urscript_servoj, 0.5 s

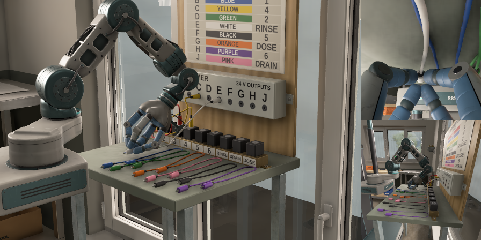R joints -35 50 36 106 4 82 129, 393 36 39, -68 17 -72, -66 -58 49, 10, tips 0 -19 156, 18 0 155, 0 10 153, -10 0 153. Torso joints 577. Base. Camera -643 -1367 523, 64 73 -23, 75 -66 -2
servoj([-0.6190, 0.8745, 0.6313, 1.8454, 0.0746, 1.4384, 2.2590])
rq_move(239)
set_thumb([0.000, -0.019, 0.156])
set_index([0.018, 0.000, 0.155])
set_middle([0.000, 0.010, 0.153])
set_ring([-0.010, 0.000, 0.153])
set_torso([0.577])
set_base([0.000, 0.000, 0.0000])

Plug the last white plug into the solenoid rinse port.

servoj([-0.6515, 1.0513, 0.2083, 2.0222, 0.0354, 1.2199, 2.1070])
rq_move(255)
set_thumb([0.000, -0.016, 0.155])
set_index([0.013, 0.000, 0.153])
set_middle([0.000, 0.010, 0.152])
set_ring([-0.009, 0.000, 0.152])
set_base([0.000, 0.000, -0.0001])
